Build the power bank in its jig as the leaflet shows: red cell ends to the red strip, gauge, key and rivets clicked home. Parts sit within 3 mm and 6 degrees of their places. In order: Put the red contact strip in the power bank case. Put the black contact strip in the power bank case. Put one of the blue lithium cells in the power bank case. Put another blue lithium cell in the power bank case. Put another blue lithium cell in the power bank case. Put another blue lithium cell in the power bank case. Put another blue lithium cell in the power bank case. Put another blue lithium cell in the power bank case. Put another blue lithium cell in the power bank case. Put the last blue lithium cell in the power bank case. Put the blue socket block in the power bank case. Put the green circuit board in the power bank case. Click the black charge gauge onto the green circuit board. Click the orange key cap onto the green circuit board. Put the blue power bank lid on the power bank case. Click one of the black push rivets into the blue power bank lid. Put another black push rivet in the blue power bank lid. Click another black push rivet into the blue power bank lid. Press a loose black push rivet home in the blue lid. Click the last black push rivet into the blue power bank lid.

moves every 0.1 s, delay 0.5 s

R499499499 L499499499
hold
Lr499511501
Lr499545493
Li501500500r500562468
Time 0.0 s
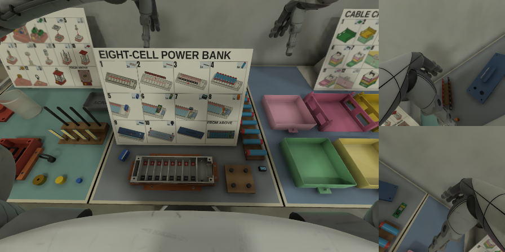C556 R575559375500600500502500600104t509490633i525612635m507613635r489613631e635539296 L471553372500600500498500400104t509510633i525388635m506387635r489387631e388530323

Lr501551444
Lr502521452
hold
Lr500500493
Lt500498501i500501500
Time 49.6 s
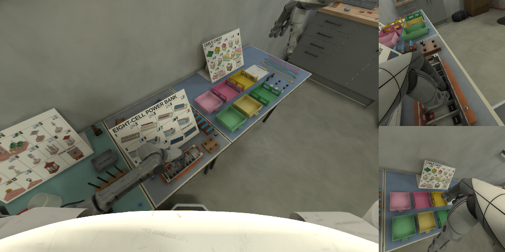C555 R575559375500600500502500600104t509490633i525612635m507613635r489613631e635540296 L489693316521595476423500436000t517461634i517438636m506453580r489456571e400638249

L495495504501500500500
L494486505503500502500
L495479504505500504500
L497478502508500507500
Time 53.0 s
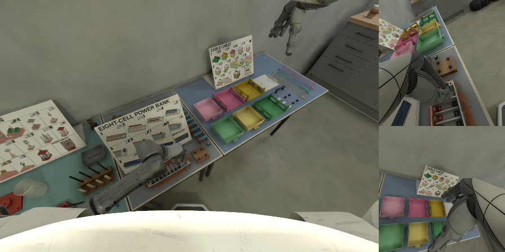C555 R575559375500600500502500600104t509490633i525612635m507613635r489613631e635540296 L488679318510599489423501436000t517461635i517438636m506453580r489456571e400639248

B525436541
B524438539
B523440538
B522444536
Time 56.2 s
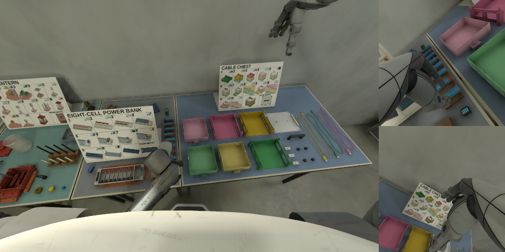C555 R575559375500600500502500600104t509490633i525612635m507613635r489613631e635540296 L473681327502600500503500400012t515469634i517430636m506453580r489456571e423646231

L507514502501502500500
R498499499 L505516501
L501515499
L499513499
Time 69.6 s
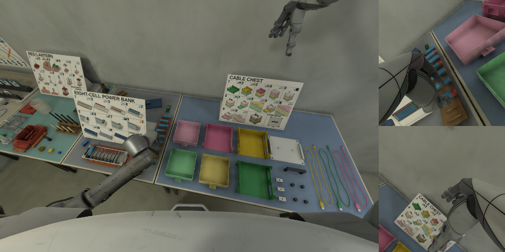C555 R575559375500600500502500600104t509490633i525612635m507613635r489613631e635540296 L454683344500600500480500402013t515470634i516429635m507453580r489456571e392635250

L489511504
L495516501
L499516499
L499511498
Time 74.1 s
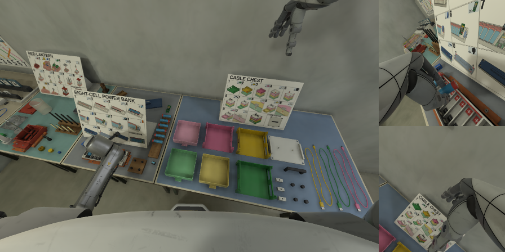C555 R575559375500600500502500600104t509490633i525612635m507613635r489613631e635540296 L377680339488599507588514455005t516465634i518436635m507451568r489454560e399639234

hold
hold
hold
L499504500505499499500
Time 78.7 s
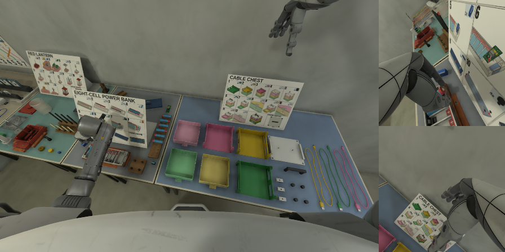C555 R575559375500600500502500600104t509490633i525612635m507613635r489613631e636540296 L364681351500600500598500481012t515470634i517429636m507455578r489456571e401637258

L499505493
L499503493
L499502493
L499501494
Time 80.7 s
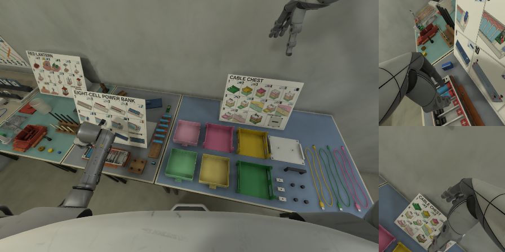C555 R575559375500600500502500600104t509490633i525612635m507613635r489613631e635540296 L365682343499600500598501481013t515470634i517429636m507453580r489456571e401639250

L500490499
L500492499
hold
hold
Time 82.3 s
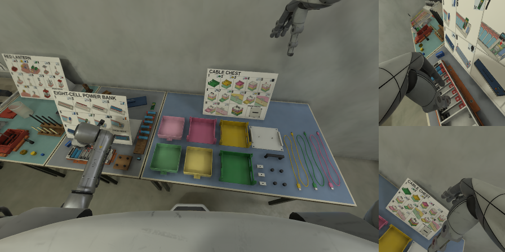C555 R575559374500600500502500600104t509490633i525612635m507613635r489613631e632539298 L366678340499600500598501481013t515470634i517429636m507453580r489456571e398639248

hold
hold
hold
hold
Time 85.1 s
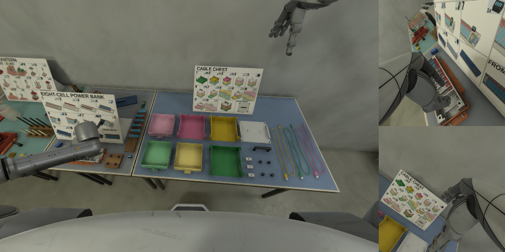C556 R575559375500600500502500600104t509490633i525612635m507613635r489613631e636540296 L366679341499600500598501481013t515470634i517429636m507453580r489456571e354587266

L500471500
L501463501500501500500
L503452503500502500500e491470503
L505443505499503500500
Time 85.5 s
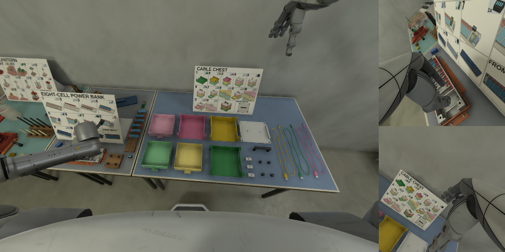C555 R575559375500600500502500600104t509490633i525612635m507613635r489613631e636540296 L366679341500600500598500481013t515470634i517429636m507453580r489456571e354587267

L507440509498506500500
L510441514498508500500
L515443521498511500500
L518447526498515501500
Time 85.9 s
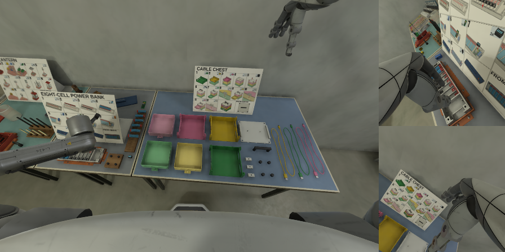C555 R575559375500600500502500600104t509490633i525612635m507613635r489613631e636540296 L367665341499600500598501480013t515470634i517429636m507453580r489456571e351580265

L522454533497519501500e506486524
L526462539497522501500
L531471544497525501500
L533480546497527502500
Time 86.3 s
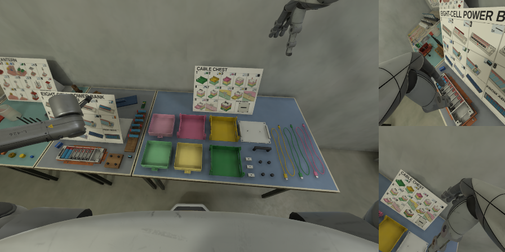C555 R575559375500600500502500600104t509490633i525612635m507613635r489613631e636540296 L369643345499600499596501472013t515470634i517429636m507453580r489456571e348565267

L534489548498528503500
L534496549499528503500
L534504548499528502500e523511536
L534511547499527503500e524510534
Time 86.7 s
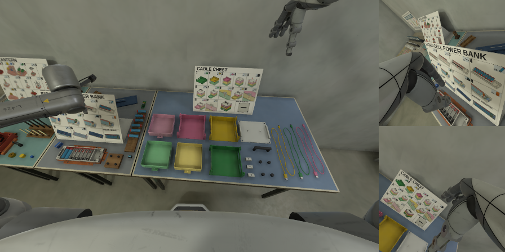C555 R575559375500600500502500600104t509490633i525612635m507613635r489613631e636540296 L380622362496600495582500443013t515470634i517429636m507453580r489456571e350559276

L531519544500526503500
L528527540501524502500
L524535533501520502500
L521541528501517502500
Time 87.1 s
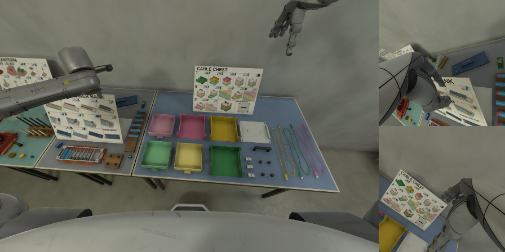C556 R575559375500600500502500600104t509490633i525612635m507613635r489613631e636539295 L395618383489599493552499415013t515470634i517429636m507453580r489456571e357563290

L517545522502514501500
L513548517502511501500
L509550512502509501500e522526509
L507552508501506500500
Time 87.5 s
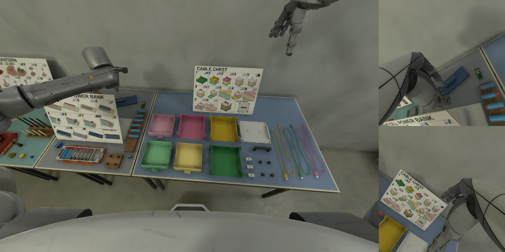C556 R575559375500600500502500600104t509490633i525612635m507613635r489613631e635539295 L408627402483598496518499402013t515470634i517429636m507453580r489456571e368568303

L505551505501504500500
L503551503501503500500
L501550501
L501547499501501500500
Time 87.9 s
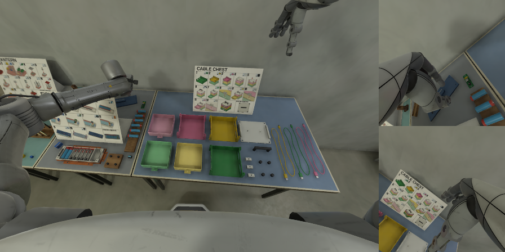C556 R575559375500600500502500600104t509490633i525612635m507613635r489613631e636539295 L415647412480598499498499400013t515470634i517429636m507453580r489456571e378578310

L500538497
L499526496
L499513497
L500505497
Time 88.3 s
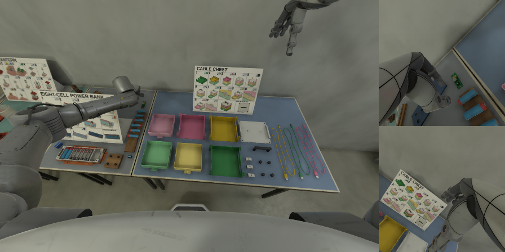C556 R575559375500600500502500600104t509490633i525612635m507613635r489613631e636539295 L417668415480598500492499400013t515470634i517429636m507453580r489456571e387589312

hold
hold
L499506498501499500500e507502502
L498512497
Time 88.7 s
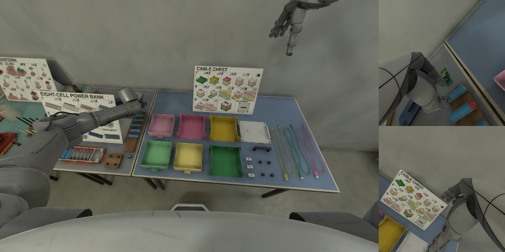C556 R575559375500600500502500600104t509490633i525612635m507613635r489613631e635539295 L417682415479598501491499400013t515470634i517429636m507453580r489456571e395598312

L499514498501499500500
L500513498
L500510498
L500508498
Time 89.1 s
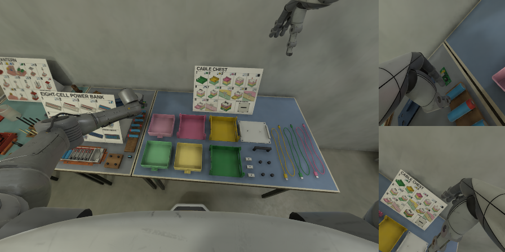C556 R575559375500600500502500600104t509490633i525612635m507613635r489613631e635539295 L417683415479598501491500400013t515470634i517429636m507453580r489456571e396599311

L500504498
hold
hold
hold
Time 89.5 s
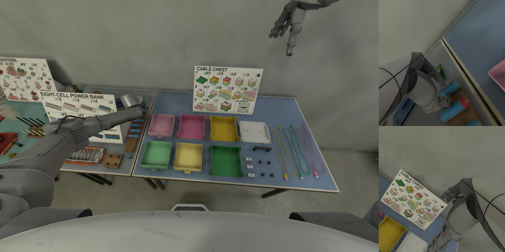C556 R575559375500600500502500600104t509490633i525612635m507613635r489613631e635539295 L416689414479598502493500400013t515470634i517429636m507453580r489456571e399602311

hold
Lt501497500i500504500
Lt501496500i500506500
Lt501496500i500501499
Lt501497500i500500499
Lt501497501
Lt501497500
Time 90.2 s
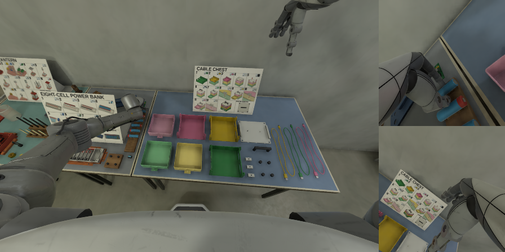C556 R575559375500600500502500600104t509490633i525612635m507613635r489613631e635539295 L417691414479598502492501400012t515470634i517429636m507453580r489456571e401604311

Lt501495500
Lt500497499i500501500
Lt501491497i501508498m500500498r500500499
Lt501485495i502514496m500500496r500500497
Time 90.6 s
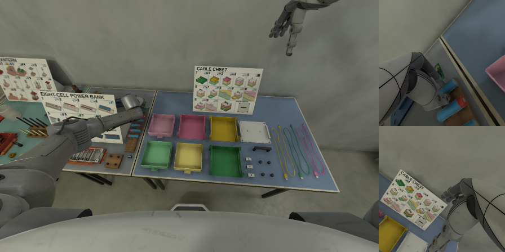C556 R575559375500600500502500600104t509490633i525612635m507613635r489613631e635539295 L417691414479598502492501400007t516466634i517432635m507453580r489456571e401604311

Lt501483494i502515495
Lt501489496i501509497m500500497r500500497
Lt500493498i500505499m500500497r500500497
Lt500493498i501505499m500500497r500500497
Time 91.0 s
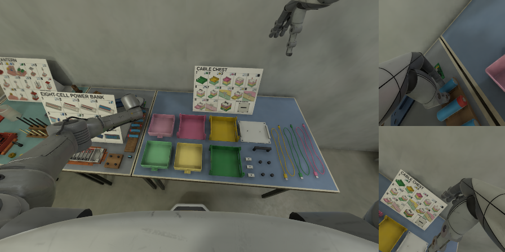C556 R575559375500600500502500600104t509490633i525612635m507613635r489613631e635539295 L417691414479598502492501400005t516463635i517431635m507453580r489456571e401604311

Lt500493498m500500497r500499497
L499496499t500493498m500500497r500499497
L500489499
L500481499t500493498m500500497r500499498
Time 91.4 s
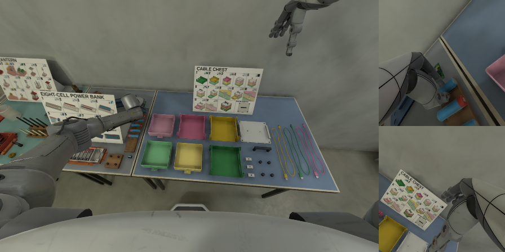C556 R575559375500600500502500600104t509490633i525612635m507613635r489613631e635539295 L417691414479598502492501400003t516462634i517433635m507453576r489456567e401604311

L500475498
L499465498
L500453499t501492498i501507498m500499499e479474504
L500443499t501490497i501508497r500499499e478468506
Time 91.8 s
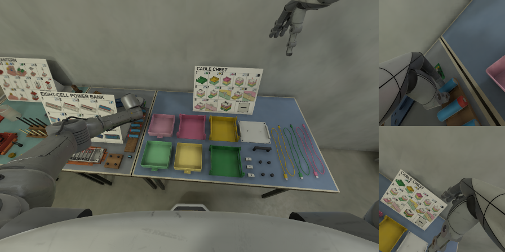C556 R575559375500600500502500600104t509490633i525612635m507613635r489613631e635539295 L417690414479598502492501400004t516462634i517432635m507452572r489455563e400603311

L500438499t501489497i501510497m500499499e479466505
L499436499t501488496i502512496e481465504
L498436497499501500500t501486496i502513496e483464504
L494437493499504500500t501485495i502515495e480461500
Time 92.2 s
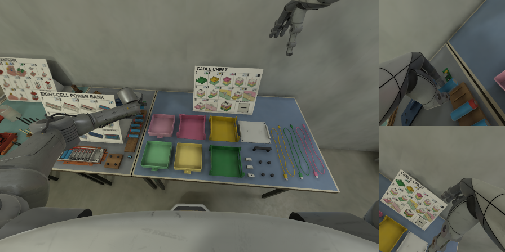C556 R575559375500600500502500600104t509490633i525612635m507613635r489613631e636539295 L417680414479598503492501400004t516462634i517432635m507452569r489454562e393598310

L487438488498507500500t501485495e476461493
L478444480498511500500t501485495e471460485
L470452472497515500500t501485495
L463463465497519500500t501485495
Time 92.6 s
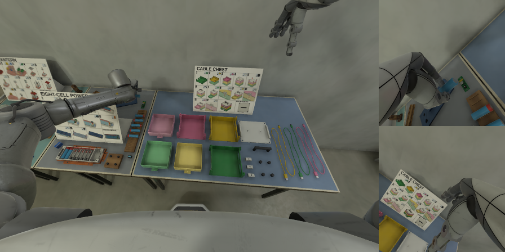C556 R575559375500600500502500600104t509490633i525612635m507613635r489613631e636539295 L416651414479598503492502400004t517462634i517432635m507451568r489453561e382584311

L458475460497522500500t501485495
L454486457496524500500t501485495
L453493456496525501500t501485495
L453497456497525501500t501485495
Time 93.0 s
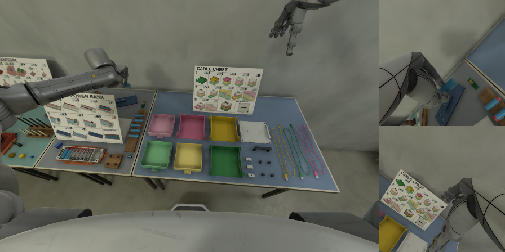C556 R575559374500600500502500600104t509490633i525612635m507613635r489613631e635539295 L409627408479598505479500402003t517461634i517432635m507451568r489453561e370567306

L452499456497525501500t501485495
L453499456497524501500t501485495
L453498456497524502500t501485495
L453499455497525502500t501485495
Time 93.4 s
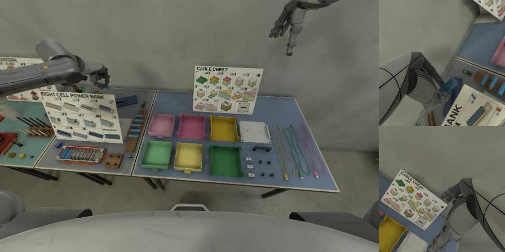C555 R575559375500600500502500600104t509490633i525612635m507613635r489613631e636539295 L392618391479598508448496414003t517461634i517432635m507451568r489453561e356551289

L454499456497525502500t501485495
L454502457498525502500t501485495
L455507458498524502500t501485495
L458515460498522502500t501485495
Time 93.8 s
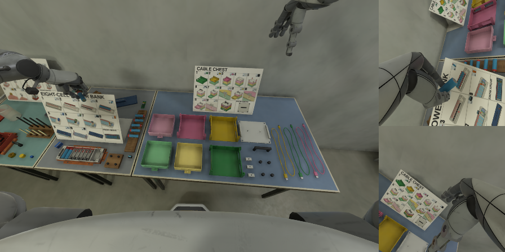C556 R575559375500600500502500600104t509490633i525612635m507613635r489613631e636539295 L371618373480597512421491439003t517461634i517432635m507451568r489453561e349539272

L462524463498520502500t501485495
L468534469499517502500t501485495
L475542475499513502500t501485495e499523510
L482547482499509502500t501485495e500527514
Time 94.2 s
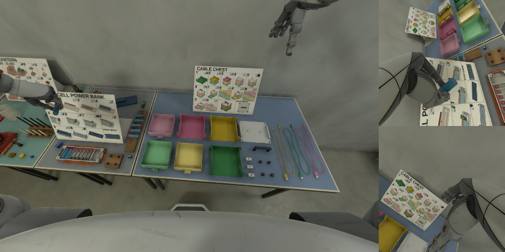C555 R575559375500600500502500600104t509490633i525612635m507613635r489613631e636540296 L353618357481597517406488468003t517461634i517432635m507451568r489453561e347535263

L489548489499506501500t501485495e502532514
L494549493500503501500t501485495e503534516
L498549496500501501500t500485495
L501548498t500485495
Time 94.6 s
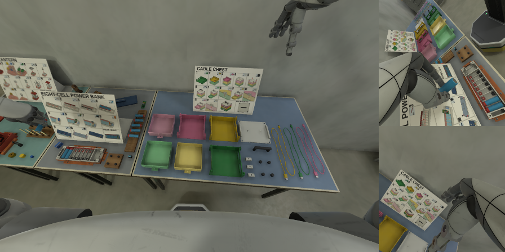C555 R575559375500600500502500600104t509490633i525612635m507613635r489613631e636540296 L336631341485596522401485500003t517461634i517432635m507451568r489453561e346538261

L501548498t500485495
L501547498t500485495
L501547499t500485495
L501540499t500485495
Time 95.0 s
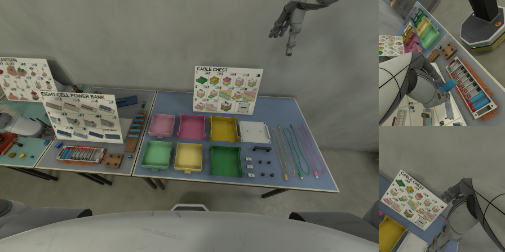C555 R575559375500600500502500600104t509490633i525612635m507613635r489613631e636540295 L331653337486597522402484508003t517461634i517432635m507451568r489453561e347551266

L501530499t500485495e513525515
L501517499t500485495
L502505499t500485495
Lt500488496i502513496r500500499
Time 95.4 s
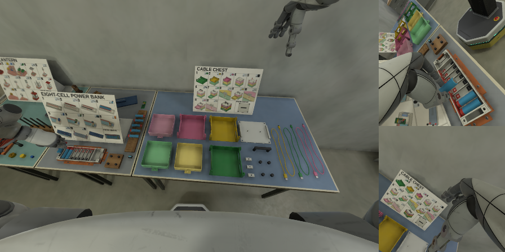C555 R575559375500600500502500600104t509490633i525612635m507613635r489613631e636540295 L331671337487597522402484508003t517461634i517432635m507451568r489453561e350568272

Lt499493498i501508498m500500499
L501499499t499495498i501506498
Lt499495498m499500500r500500501
Lt499494498
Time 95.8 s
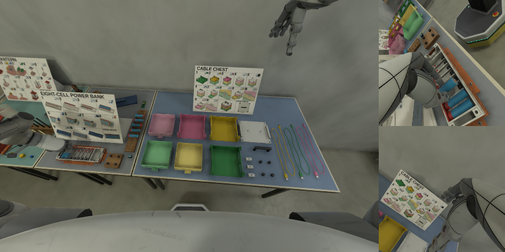C556 R575559375500600500502500600104t509490633i525612635m507613635r489613631e636539295 L331685337486597522402484508003t517461634i517432635m507451568r489453561e355579277

L501498499t499493498i501506499
Lt499493498m500500501
L502497499t499493499
Lt499494498
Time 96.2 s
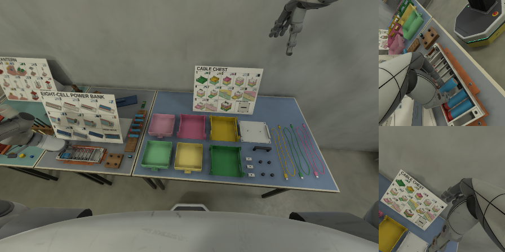C555 R575559375500600500502500600104t509490633i525612635m507613635r489613631e636539296 L331685337486597522402484508005t516463634i517432635m507451567r489453560e355579277

Lt499494498
Lt499494498
Lt499494498
Lt499494498
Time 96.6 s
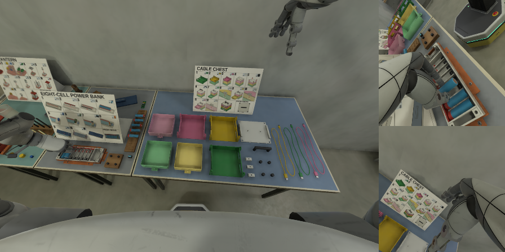C555 R575559375500600500502500600104t509490633i525612635m507613635r489613631e636539296 L331685337486597522402484508005t516462634i517432635m507451568r489453561e355579277

L500502500496500501500t499494498
L499505501492500501500t499494499i501507498
L500505503492500501500t499493499i501508498
L501504501495499501500t499491497i501509497
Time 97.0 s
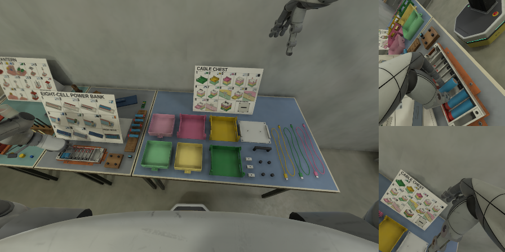C555 R575559375500600500502500600104t509490633i525612635m507613635r489613631e636539296 L331685337486597522402484508004t516462634i517432635m507451568r489453561e355578277

L502502500500499500500t499493498i501507498m500500499
L502500499505500500500t499494498
L501500498508500500500t499494498m500501500
L501501496508500500500t499493498m500500501
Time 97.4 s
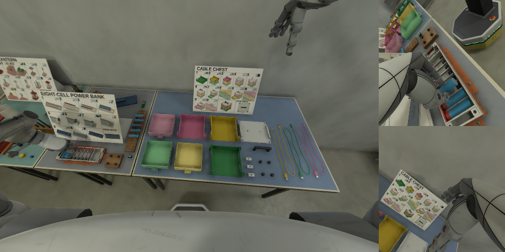C555 R575559375500600500502500600104t509490633i525612635m507613635r489613631e636539296 L331687337485598515402484509005t516463634i517432635m507451568r489453561e358581281

L501501497505500500500t499491497i501509497
L501501498t499493498i501507498
L501500499501500500500t499494498i501506498
Lt499494498
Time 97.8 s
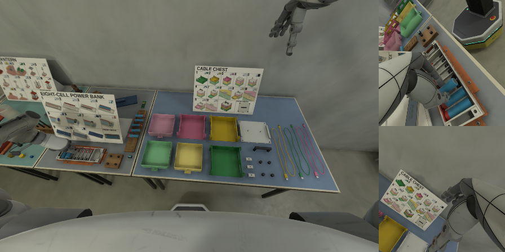C556 R575559375500600500502500600104t509490633i525612635m507613635r489613631e636539295 L331688337485597517402483508004t516463634i517432635m507451568r489453561e360583283

Lt499493498
Lt499493498
Lt499493498
Lt499493498
